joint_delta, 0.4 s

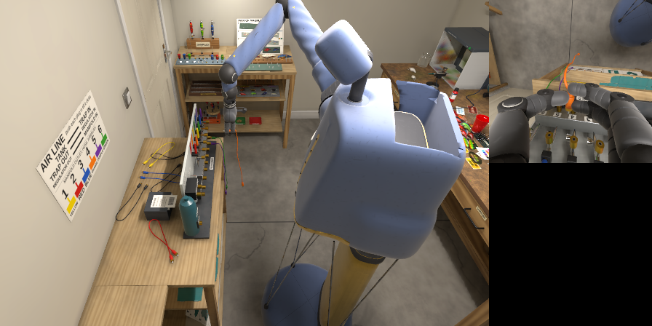R joints 126 52 -145 127 -63 -3 48, 598 -404 1051, 6 -12 -99, -29 95 -13, 0, tips 0 -14 160, 15 5 162, -15 13 161. Torso joints 839. Base. Camera 143 859 2076, 21 -70 -69, -96 -28 0

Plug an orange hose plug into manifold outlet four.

R390464506445557427494500t500520487i500484488m500482490 B500500500
